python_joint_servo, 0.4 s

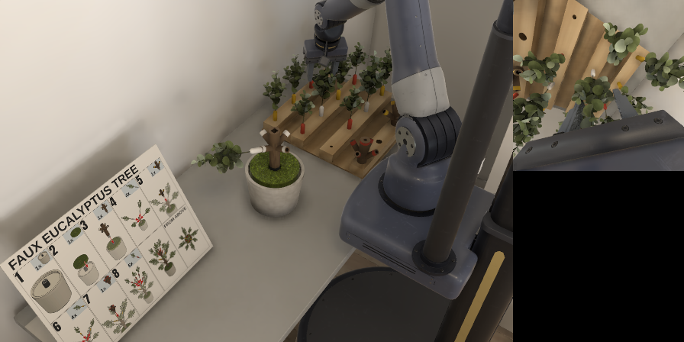R joints 29 38 94 -5 38 20, 467 -239 181, 13 -13 -98, 71 71 0, 55. Torso joints 508. Base. Camera -217 965 1173, 43 -56 -71, -80 -60 -1
arm.servo_j([0.507, 0.667, 1.637, -0.086, 0.657, 0.341])
arm.gripper.move(0.055)
torso.move(0.508)
base.move(0.000, 0.000, 0.000)

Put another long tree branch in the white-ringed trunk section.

arm.servo_j([0.508, 0.639, 1.630, -0.083, 0.692, 0.335])
arm.gripper.move(0.045)
